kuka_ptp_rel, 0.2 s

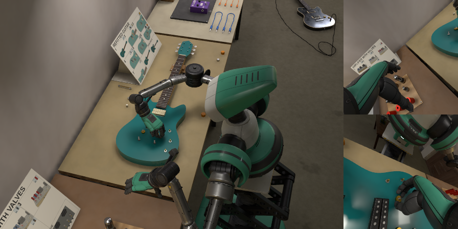R joints 105 16 -88 73 125 -101 -101, 473 -2 59, 0 -1 -100, -95 31 -1, 18, tips 15 30 124, 24 64 126, 6 61 125, -10 40 66, -21 39 59. L joints 0 70 73 128 92 -113 20, 336 416 258, 0 0 -100, -100 0 0, 96, tips 15 12 123, 21 -106 124, 4 -106 125, -13 -107 122, -28 -104 102. Torso joints 143. Base. Camera -24 992 1400, 26 -62 -74, -93 -36 -3

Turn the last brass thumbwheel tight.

R: PTP_REL {A1 -0.23, A2 8.28, A3 0.33, A4 9.33, A5 0.04, A6 13.60, A7 18.72}
R: GRIP(0.2)
R: SET_thumb({thumb_x 0.7, thumb_y 5.0, thumb_z -1.5})
R: SET_index({index_x -0.3, index_y -2.3, index_z -0.1})
R: SET_middle({middle_x 0.0, middle_y -1.8, middle_z -1.0})
R: SET_ring({ring_x 0.1, ring_y -0.1, ring_z -2.7})
R: SET_little({little_x 1.0, little_y 0.0, little_z -2.2})
L: PTP_REL {A1 0.08, A2 -0.04, A3 0.12, A4 0.08, A5 0.09, A6 -0.13, A7 0.04}
